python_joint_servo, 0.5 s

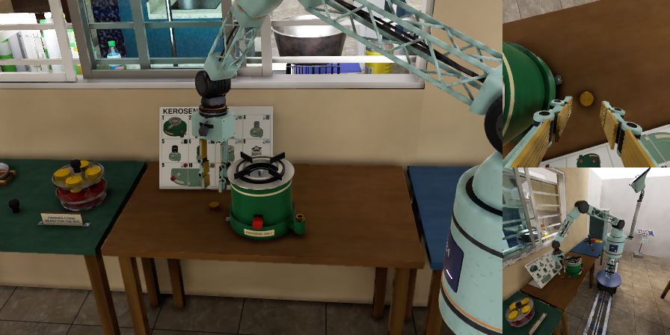R joints 36 66 78 13 38 -114, 789 -502 99, 5 13 -99, 92 -38 -1, 54. Torso joints 271. Base. Camera 439 1021 1041, 13 -86 -50, -99 -12 -5
arm.servo_j([0.634, 1.159, 1.366, 0.220, 0.668, -1.987])
arm.gripper.move(0.054)
torso.move(0.271)
base.move(0.000, 0.000, 0.000)

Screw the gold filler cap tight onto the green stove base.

arm.servo_j([0.631, 1.178, 1.361, 0.225, 0.650, -1.988])
